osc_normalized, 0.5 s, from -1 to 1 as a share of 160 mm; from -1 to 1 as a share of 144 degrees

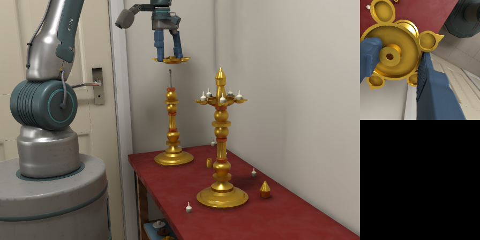R 467 311 401, -3 -2 -100, -99 -14 3, 55. Base. Camera -44 -1100 520, 36 90 -22, 92 -38 -3

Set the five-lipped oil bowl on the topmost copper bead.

[0.059, 0.206, -0.117, 0.005, 0.001, 0.094, 0.10, 0.000, 0.000, 0.000]
